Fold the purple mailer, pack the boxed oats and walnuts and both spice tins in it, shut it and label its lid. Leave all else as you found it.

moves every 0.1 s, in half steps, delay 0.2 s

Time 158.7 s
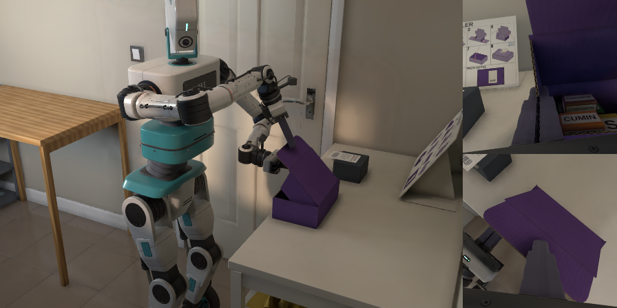C523 R550664643544590506510502401000e473610580 L574692661590505457458496410002e534677760

R498574499493500484500 L501500498
R514570491489500479500
R528564483484498470500
R541554477478500462500
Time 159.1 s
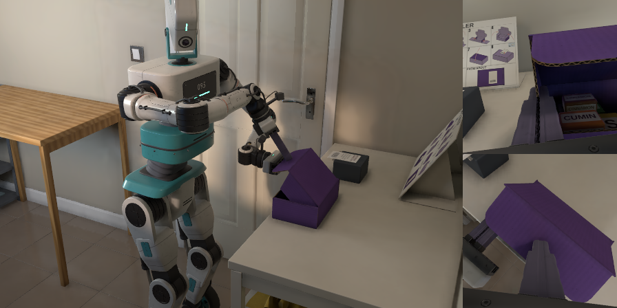C523 R550677643557582500510493401000e473616579 L574693661590505458458496409002e534677760

R531528482484500468500
R492474503502498494500
R469426514519496518500e474444479
R481400505524496526500
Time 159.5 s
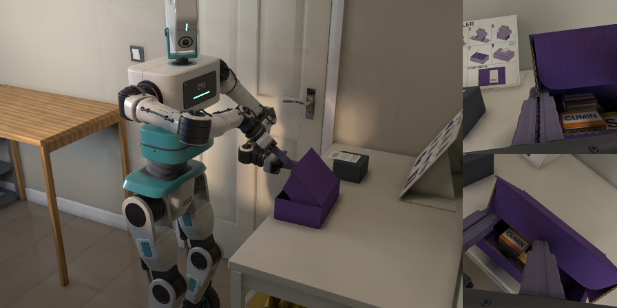C523 R552678642570571496509486401000e473622578 L574692660591507459459497409002e534677760

R514414491525494529500
R555458470525494529500
R576508452526496527500
R572548446526496527500
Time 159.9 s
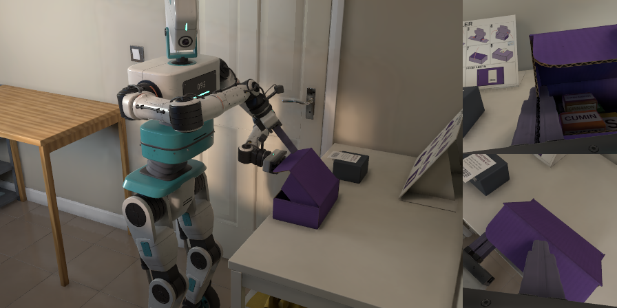C523 R556664639555583511513504401000e469612576 L574692660590506458458497409002e534676760

R561570447523496524500
R556578451521496523500
R544576459520496521500
R524562477516498515500
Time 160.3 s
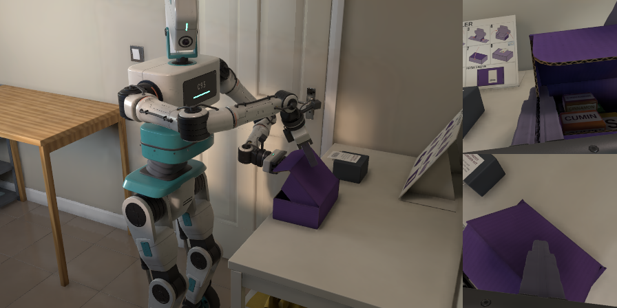C523 R570677628537588528514525404000e476623581 L574692660590506458458497409002e534676760

R506546490509498510500 L502502501498500499512
R501524496
hold
L502500501499500502500
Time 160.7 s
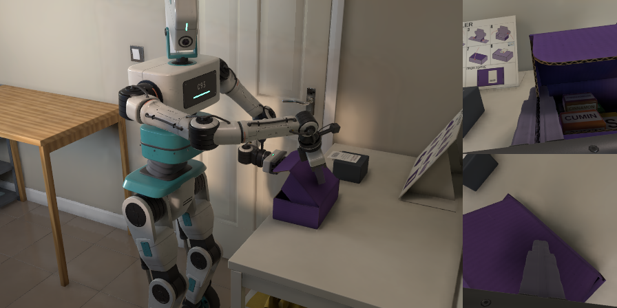C523 R573687625529588537513534407000e480629587 L574693660590506458458497409012e534676760

L486498508
L443494525
L425494550500500500496e481506533
L475492580503502503500e500464571
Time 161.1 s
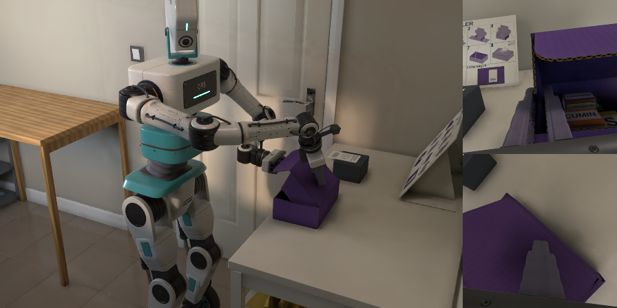C523 R574687625529588536513534407000e480629586 L569692663590506457457496410014e532677762

L527490586505504504500e514434591
L529492552503502503500
hold
hold
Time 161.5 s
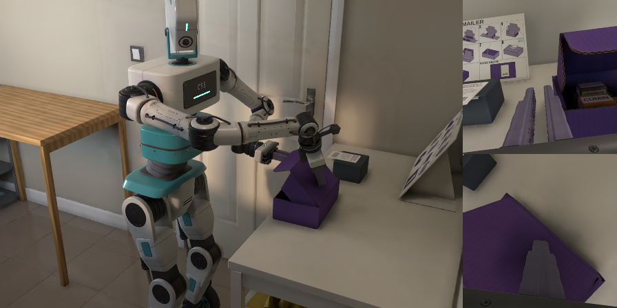C523 R574687625529588536513534407000e480629586 L568691678589510456456497410010e533668777

hold
hold
hold
hold
